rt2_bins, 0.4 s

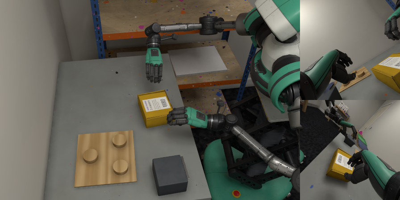R 535 -94 131, 3 27 -96, -9 96 27, 29, tips 15 25 125, 21 69 125, 4 69 125, -13 70 122, -27 70 109. L 477 161 131, 80 -15 -58, -58 2 -81, 31, tips 14 -24 125, 21 -70 125, 4 -69 125, -12 -70 122, -27 -72 109. Base. Camera 583 973 1068, -1 -70 -71, -100 1 0

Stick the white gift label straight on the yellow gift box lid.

0 137 95 142 128 128 128 176 128 128 128 128 128 128 128 128 128 128 128 128 128 128 128 128 128 128 128 128 128 173 128 128 128 128 128 128 128 128 128 128 128 128 128 128 128 128 128 128
